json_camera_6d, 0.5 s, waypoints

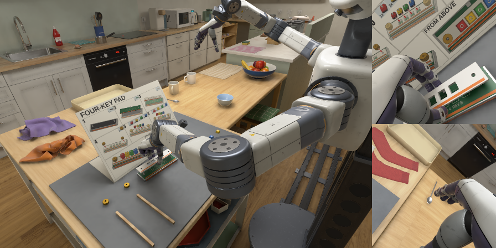R 100 -369 1026, 3 85 53, -83 -28 49, 96, tips 15 -12 123, 21 106 124, 4 106 125, -13 107 122, -28 104 102. L -126 143 860, 3 85 53, 70 36 -62, 30, tips 15 -22 124, 24 -67 125, 7 -68 126, -10 -41 60, -22 -40 54. Base. Camera 633, -3 -85 -53
{"right": {"position": [0.100, -0.369, 1.026], "rotation": [-0.558, 0.452, -0.696, -0.830, -0.276, 0.486], "gripper": 0.096, "thumb": [0.015, -0.012, 0.123], "index": [0.021, 0.106, 0.124], "middle": [0.004, 0.106, 0.125], "ring": [-0.013, 0.107, 0.122], "little": [-0.028, 0.104, 0.102]}, "left": {"position": [-0.126, 0.143, 0.860], "rotation": [0.711, -0.388, 0.587, 0.703, 0.358, -0.615], "gripper": 0.030, "thumb": [0.015, -0.022, 0.124], "index": [0.024, -0.067, 0.125], "middle": [0.007, -0.068, 0.126], "ring": [-0.010, -0.041, 0.060], "little": [-0.022, -0.040, 0.054]}, "base": [0.000, 0.000, 0.000]}

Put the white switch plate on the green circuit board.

{"right": {"position": [0.100, -0.369, 1.025], "rotation": [-0.558, 0.452, -0.696, -0.830, -0.276, 0.485], "gripper": 0.096, "thumb": [0.015, -0.012, 0.123], "index": [0.021, 0.106, 0.124], "middle": [0.004, 0.106, 0.125], "ring": [-0.013, 0.107, 0.122], "little": [-0.028, 0.104, 0.102]}, "left": {"position": [-0.125, 0.145, 0.869], "rotation": [0.714, -0.387, 0.584, 0.700, 0.361, -0.616], "gripper": 0.016, "thumb": [0.015, -0.030, 0.123], "index": [0.024, -0.064, 0.125], "middle": [0.006, -0.064, 0.125], "ring": [-0.010, -0.040, 0.060], "little": [-0.021, -0.040, 0.053]}, "base": [0.000, 0.000, 0.000]}
